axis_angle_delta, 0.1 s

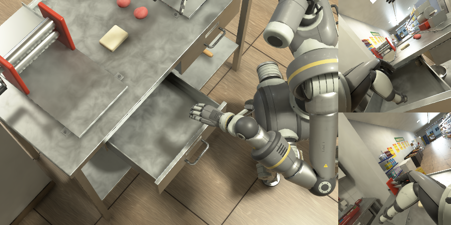R 613 -90 487, 64 74 -21, 77 -63 12, 81, tips 13 -10 103, 18 89 104, 3 90 105, -11 90 102, -24 88 86. L 524 169 199, 25 -34 -91, -78 48 -40, 62, tips 13 -3 105, 18 -77 105, 3 -77 105, -10 -77 102, -23 -78 90. Camera 656 847 1704, -1 -42 -91, -99 10 -4

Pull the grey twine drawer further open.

right position: 0.0 0.0 0.0
left position: -0.8 -0.7 -3.4; rotation: 0.23 -0.68 -0.70 9.3; gripper: 6.2; thumb: 0.0 0.0 0.0; index: 0.0 0.0 0.1; middle: 0.0 0.0 0.0; ring: 0.0 0.0 0.0; little: 0.0 0.0 0.0
